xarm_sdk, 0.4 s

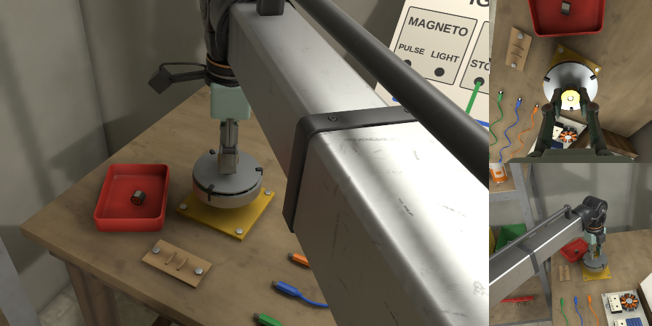R 569 -640 101, 0 0 -100, 44 -90 0, 29. Base. Camera 363 -194 481, 29 -72 -62, -91 -41 5
arm.set_servo_cartesian([569.2, -640.4, 100.7, 179.9, 0.1, 26.2])
arm.set_gripper_position(253)
base.move(0.0, 0.0, 0.0)

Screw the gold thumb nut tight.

arm.set_servo_cartesian([569.3, -640.5, 100.8, 179.9, 0.1, 28.7])
arm.set_gripper_position(422)
